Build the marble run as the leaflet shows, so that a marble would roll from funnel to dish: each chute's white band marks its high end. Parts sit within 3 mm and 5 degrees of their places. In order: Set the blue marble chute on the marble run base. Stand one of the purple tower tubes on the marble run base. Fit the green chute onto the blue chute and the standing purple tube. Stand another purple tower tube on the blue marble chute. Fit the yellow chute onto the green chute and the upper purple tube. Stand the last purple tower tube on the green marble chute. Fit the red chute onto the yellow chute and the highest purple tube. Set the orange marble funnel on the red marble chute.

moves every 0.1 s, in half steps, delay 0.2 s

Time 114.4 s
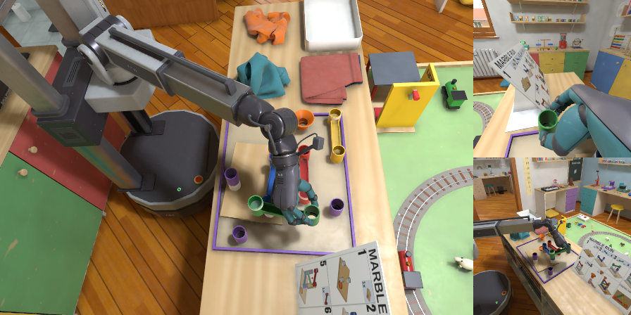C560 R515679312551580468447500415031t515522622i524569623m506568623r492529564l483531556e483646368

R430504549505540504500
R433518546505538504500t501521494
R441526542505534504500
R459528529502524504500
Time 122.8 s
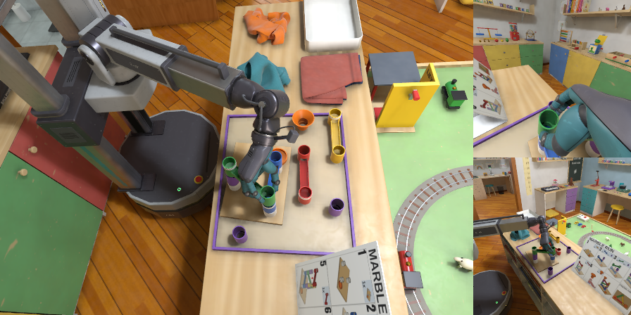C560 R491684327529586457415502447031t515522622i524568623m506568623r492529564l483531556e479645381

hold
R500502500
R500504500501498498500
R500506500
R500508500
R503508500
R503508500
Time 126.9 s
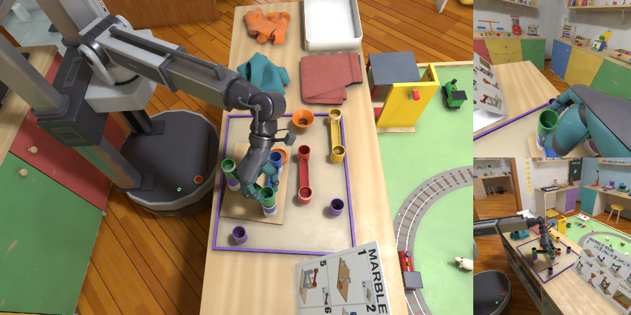C560 R491686327531587463417506445031t515522622i524569623m507568623r492529564l483531556e478645379

R503506500503500502500
hold
hold
hold
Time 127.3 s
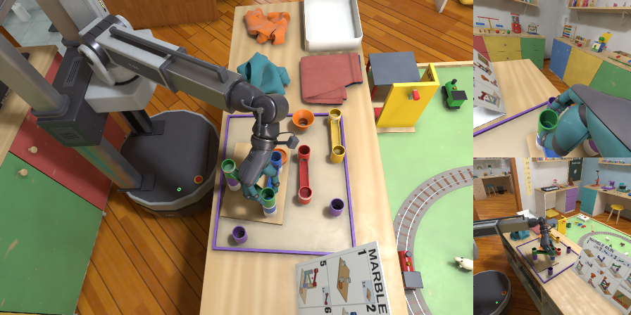C560 R491687327529589465417505445031t515522622i524569623m507568623r492529564l483531556e479646378

R501502498t501512497i499494498m500495498
Rt500504499i500498499m500498499r500500499
Rt500499500i500501500m500501500r500500499l500500499
Rr499500500l499500500
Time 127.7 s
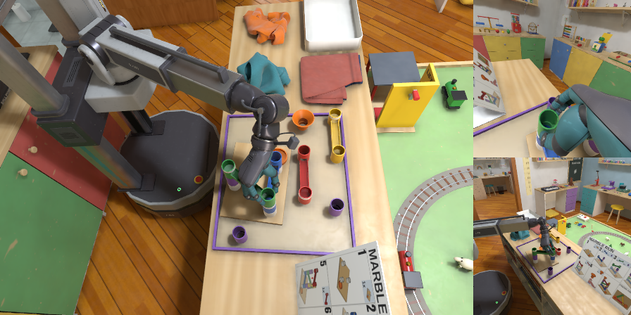C560 R491687327529589465417505445031t515522622i524569623m507569623r492529564l483531556e479646378

Rt500499500i500501500m500501500r499500500l500500501
Ri500501500m500501500r500500501l500500501
Rt500497500i500503500m500503500r501500500
Rt500494500i500508500m500508500r500500503l500500502
Rt500493500i500510500m500509500r500501505l500500508
Rt500496500i500507500r499501506l500500506
Rt500499500l500501509
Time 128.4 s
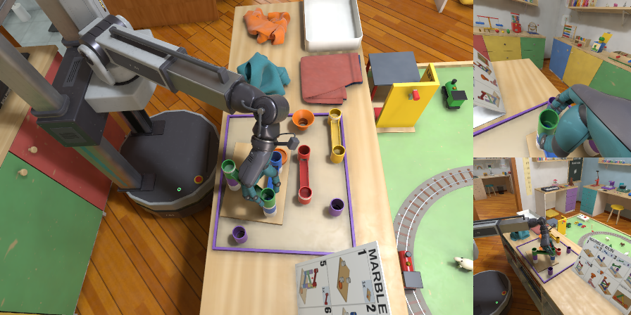C560 R491687327529589465417505445044t515516622i524575623m507575623r492529566l483531557e479646378

Rt500501500m499501500r500501503l500501505
Rr500501503l500501505
Rr500501503
Rr499501503
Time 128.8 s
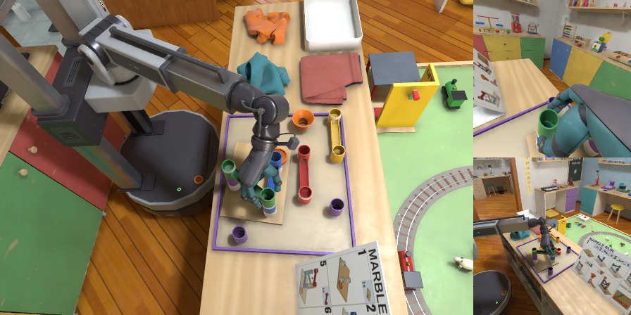C560 R491687327529589465417505445051t515514622i524580623m507580623r492530573l482531565e479646378

Rr499501503l500501502
Rr500500502l500501502
R500498500r500500501l500501502
R500488500
R503474500500498500500
R508454499498496499500
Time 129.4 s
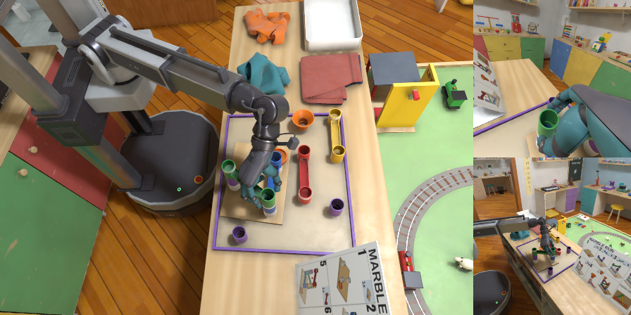C560 R491687327529589465417505445050t515515622i524580623m506580623r491531578l482532569e479646378

R516444500496490499500
R531452499493480497500
R548468497489470494500
R555486498489464491500
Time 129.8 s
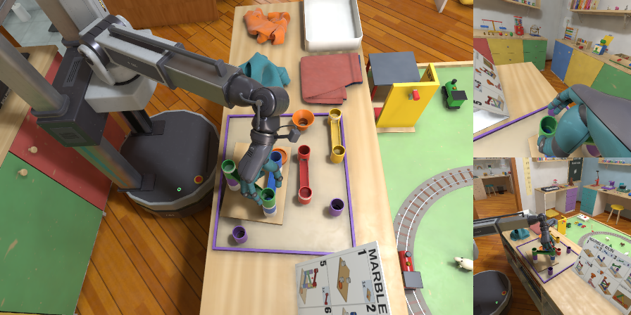C560 R492679326531588465419505442050t515515622i524580623m506580623r491531578l482533570e479639378

R558498498489462491500
R558506498489462488500
R558512498489462488500
R555520498492462488500
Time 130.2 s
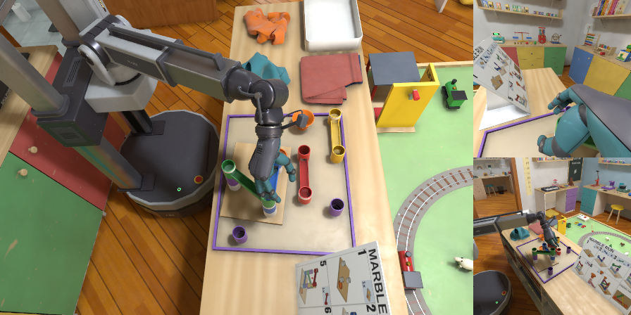C560 R505675326545584468438503422050t515515622i524580623m506580623r491531578l482533570e478639381

R557524497492462488500
R555530495491462485500
R555538495493462487500
R555548495494462485500
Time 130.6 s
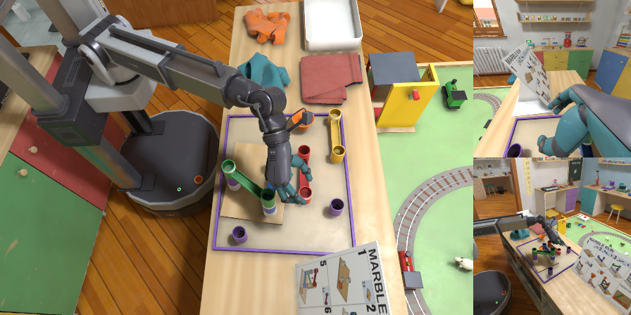C560 R516678325557579476459502409050t515515622i524580623m506580623r491531578l482533570e477644379

R555560495496464486500
R547570496497470488500
R535574497499476489500
R518562499498486493500
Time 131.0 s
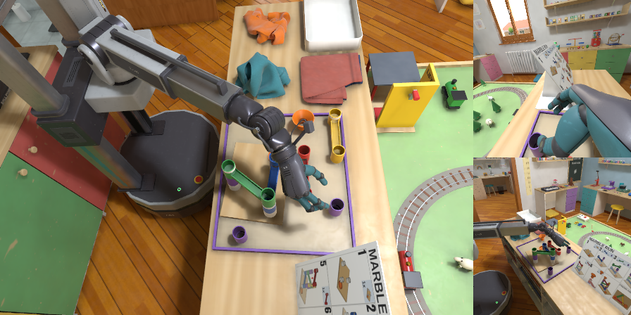C560 R529689325570571491487500401050t515515622i524580623m506580623r491531578l482533570e477659373

R507542501500494497500
R502522501
hold
hold
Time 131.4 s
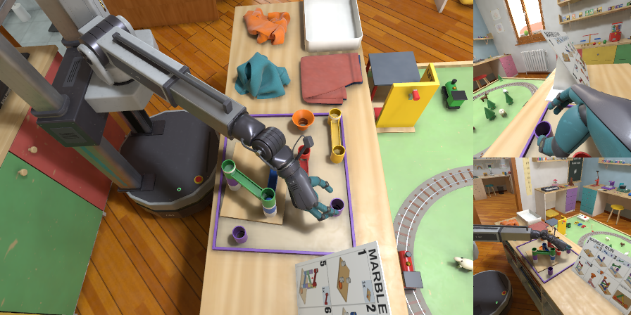C560 R533700325573568497496500400050t515515622i524580623m506580623r491531578l482533570e477667371

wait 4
R510506500
R518516499
R524528499500498500500
R523536500
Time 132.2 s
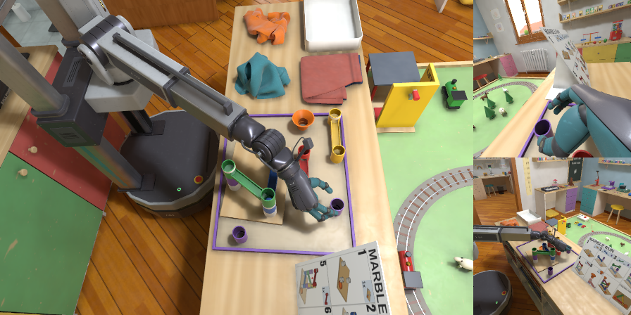C560 R534701325573568497496500400050t515515622i524580623m506580623r491531578l482533570e477668370

R514534501
R504526501
R500516500
hold
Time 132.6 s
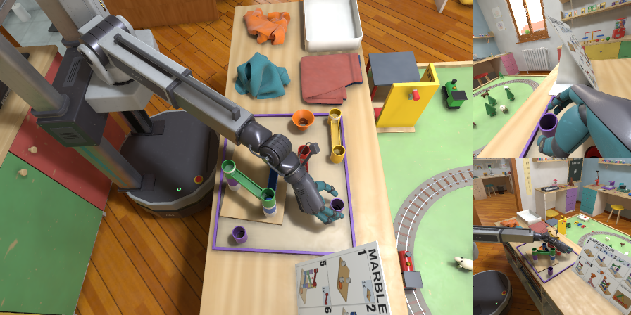C560 R538707324573568498497500400050t515515622i524580623m506580623r491531578l482533570e481674370

hold
Rt500501500i500499500m500498500l500500501
Rt500505500i500495500m500494500
Rt500508500i500492500m500491500
Rt500511500i500489500m500489500
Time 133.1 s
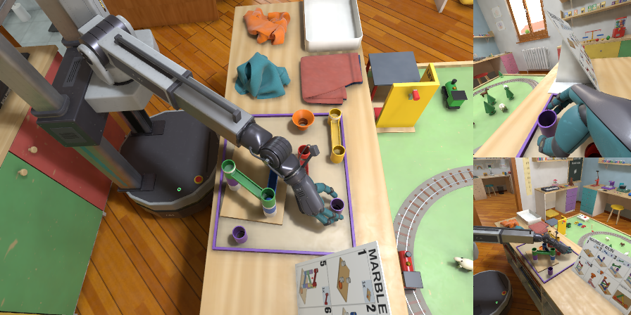C560 R538709324573568498497500400049t515515622i524580623m506579623r491531578l482532570e481676370

Ri500489500m500489500
Rt500499500i500494500m500499500
Rt501503498i499498499m500497498l501500500
Rt501512497i499497499m500495498r500499496l501499498
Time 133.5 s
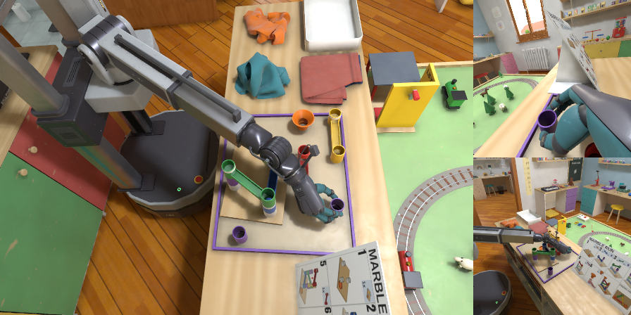C560 R538709324573568498497500400033t515522623i524570623m506570624r491531578l481532570e481676370

Rt502519495i499494499m500492497l502499496
Ri499492498r500499496
Rt501518495i499490498m500490497r500499496l502500496
Rr500499496l501500496
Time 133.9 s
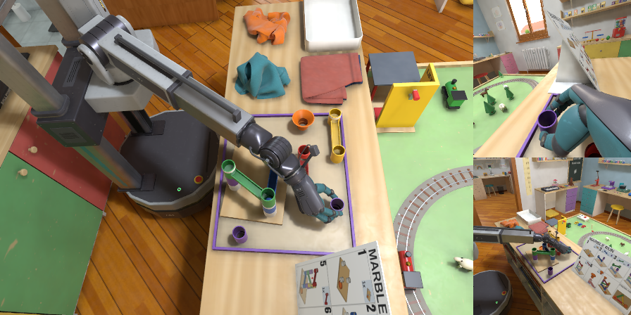C560 R538709324573568498497500400032t515522622i524570623m506569623r491531576l482532568e481676370

Rr500499496l501499496
Rr500499496l501499496
Rt502517495r500499496l501500496
hold
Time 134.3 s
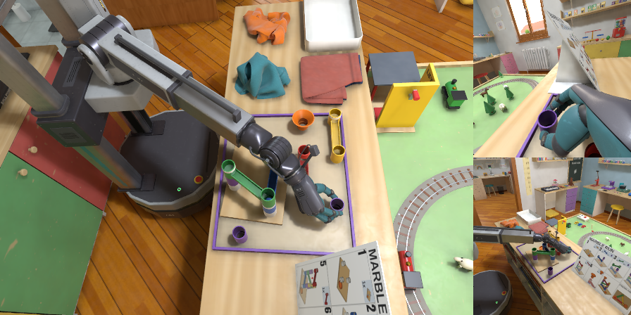C560 R538709324573568498497500400031t515523622i524569623m506569623r492529572l483531562e481676370

R502490501r500499496l500500498
R502478501
R502462501r500500496l500500498
R500452500
R500456500
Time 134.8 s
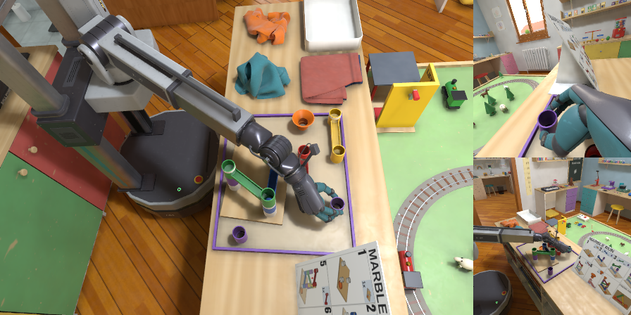C560 R538707325573568498497500400031t515523622i524569623m506569623r492528567l483531558e481674370

R500470500r500500497
R503484500
hold
hold
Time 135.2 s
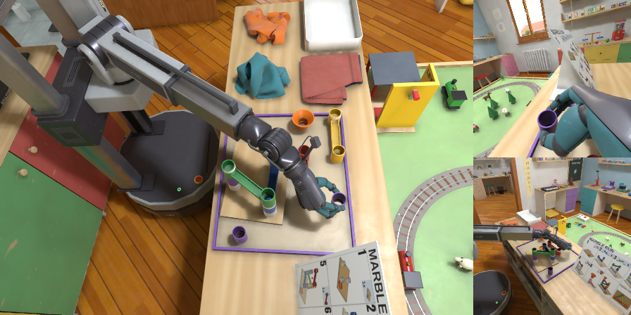C560 R538699324573568498497500400031t515523622i524569623m506569623r492528565l483531556e481667370

hold
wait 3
R499490502
R498478503500502500500
R491460511500504500500
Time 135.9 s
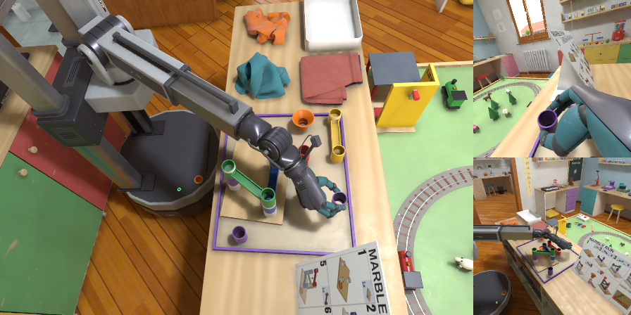C560 R538698324573568498497500400031t515523622i524569623m506569623r492528564l483531556e481666370

R480444522500508500500
R460438540499516502500
R446444554499522502500
R438456565499524502500
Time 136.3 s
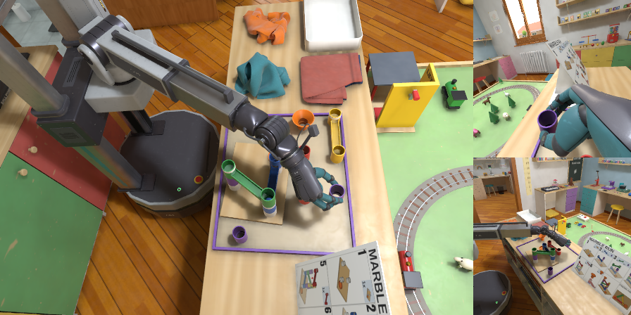C560 R533687329573568493490500400031t515523622i524569623m506569623r492528564l483531556e477657376

R431468567500526503500
R427478572500528503500
R427486572500528503500
R429496573500528503500
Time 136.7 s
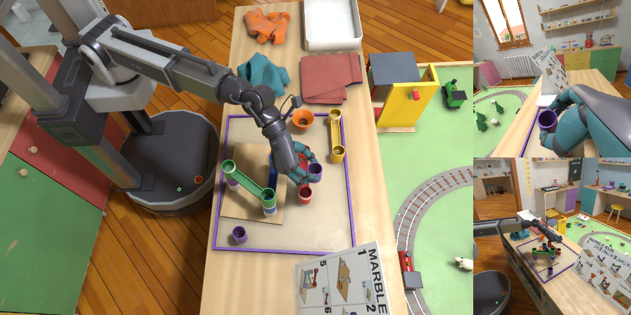C560 R520680341570569481474499403031t515523622i524569623m506569623r492528564l483531556e471651390

R430506572502528504500
R437514562503526502500
R448522548502522501500
R468524531500514503500
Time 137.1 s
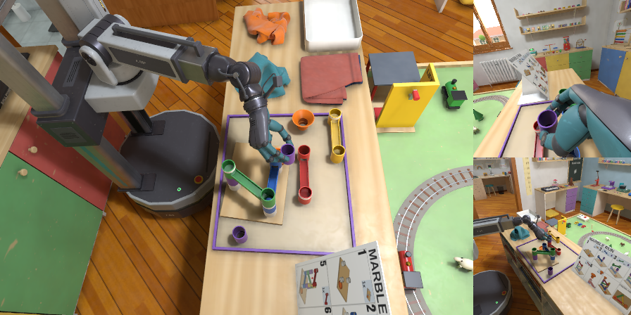C560 R504679355564570468455500411031t515523622i524569623m506569623r492528564l483531556e462650408

R485522516
R497514507502502501500
hold
hold
